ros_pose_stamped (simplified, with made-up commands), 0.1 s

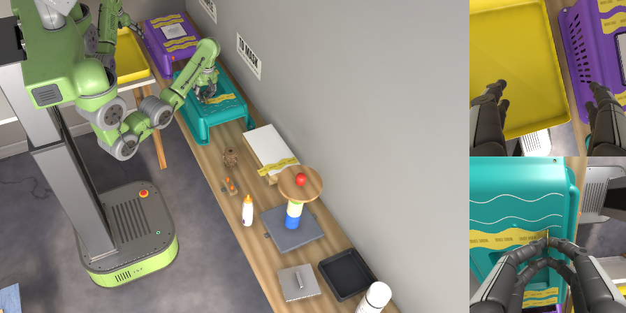R 485 53 135, -9 14 -99, -100 0 9, 0, tips 19 -4 145, 18 5 146, -18 3 145, -18 -6 145. L 297 577 160, 14 23 -96, 96 -26 8, 126, tips 18 74 147, 18 -74 147, -18 -74 147, -18 74 147. Base. Camera 79 -1172 1256, 27 59 -76, 91 -41 0
right_pose: {position: {x: 0.4848, y: 0.0529, z: 0.1354}, orientation: {x: -0.703, y: 0.707, z: 0.081, w: 0.016}}
right_gripper: {position: 0.0000}
right_thumb: {thumb_x: 0.0187, thumb_y: -0.0042, thumb_z: 0.1455}
right_index: {index_x: 0.0184, index_y: 0.0052, index_z: 0.1462}
right_middle: {middle_x: -0.0184, middle_y: 0.0030, middle_z: 0.1453}
right_ring: {ring_x: -0.0184, ring_y: -0.0059, ring_z: 0.1454}
left_pose: {position: {x: 0.2970, y: 0.5767, z: 0.1597}, orientation: {x: -0.783, y: -0.607, z: -0.128, w: 0.050}}
left_gripper: {position: 0.1261}
left_thumb: {thumb_x: 0.0184, thumb_y: 0.0740, thumb_z: 0.1466}
left_index: {index_x: 0.0184, index_y: -0.0741, index_z: 0.1465}
left_middle: {middle_x: -0.0184, middle_y: -0.0741, middle_z: 0.1465}
left_ring: {ring_x: -0.0184, ring_y: 0.0741, ring_z: 0.1465}
base: {forward: 0.0000, left: 0.0000, turn_left: 0.000}

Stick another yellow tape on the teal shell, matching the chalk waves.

right_pose: {position: {x: 0.4853, y: 0.0524, z: 0.1270}, orientation: {x: -0.701, y: 0.707, z: 0.098, w: -0.001}}
right_thumb: {thumb_x: 0.0187, thumb_y: 0.0264, thumb_z: 0.1245}
right_index: {index_x: 0.0184, index_y: -0.0378, index_z: 0.1103}
right_middle: {middle_x: -0.0184, middle_y: -0.0391, middle_z: 0.1092}
right_ring: {ring_x: -0.0184, ring_y: 0.0359, ring_z: 0.1116}
left_pose: {position: {x: 0.2971, y: 0.5767, z: 0.1596}, orientation: {x: -0.783, y: -0.607, z: -0.128, w: 0.050}}
base: {forward: -0.0001, left: 0.0000, turn_left: 0.000}
